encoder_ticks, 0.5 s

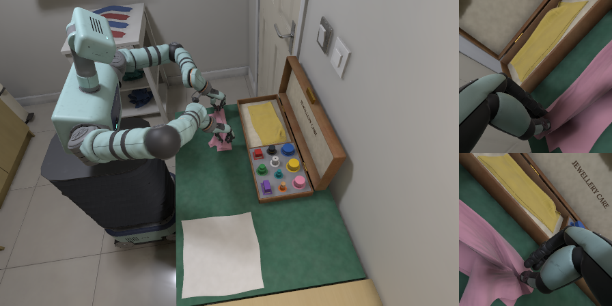R joints 123 55 -112 117 -143 69 -95, 551 -98 42, 0 0 -100, 100 0 0, 9, tips 13 27 104, 17 45 106, 3 52 105. L joints 78 50 -57 117 78 -110 112, 550 96 42, 0 0 -100, -100 1 0, 0, tips 12 -27 104, 17 -37 104, 4 -39 105. Torso joints 127. Base. Camera 536 -803 883, 2 60 -80, 99 -13 -7
3448,2668,777,3383,423,2836,965,9,13,27,104,17,45,106,3,52,105,2939,2617,1402,3379,2938,792,3327,0,12,-27,104,17,-37,104,4,-39,105,127,0,0,2048

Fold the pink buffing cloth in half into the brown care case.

3446,2667,777,3375,426,2832,961,40,13,13,105,18,66,106,3,66,105,2939,2617,1402,3379,2938,793,3327,0,14,-41,100,16,-30,100,4,-35,103,127,0,0,2048
